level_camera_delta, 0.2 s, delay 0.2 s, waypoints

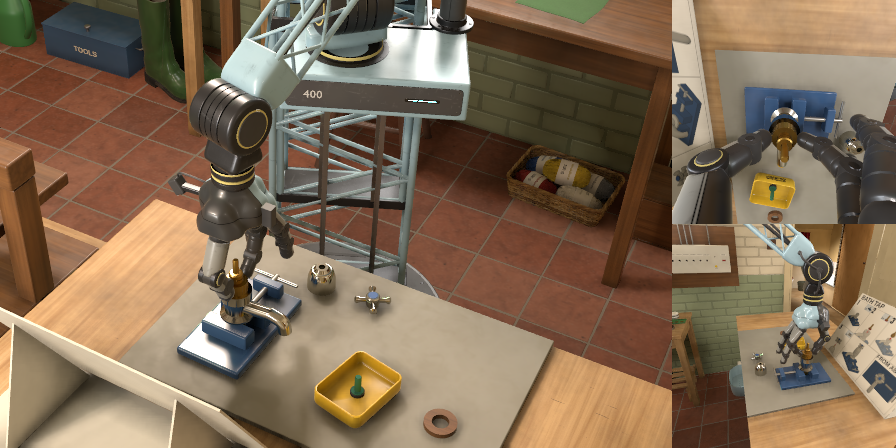R -108 1016 1138, 0 100 -1, 47 0 88, 32, tips 0 -28 175, 30 94 176, 0 27 177, -30 95 176. Base. Camera 1144, 2 63 78, 100 -4 0

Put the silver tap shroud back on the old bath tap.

R502442502500440500531t500483500i500523487m500517500r500526483 B500500500
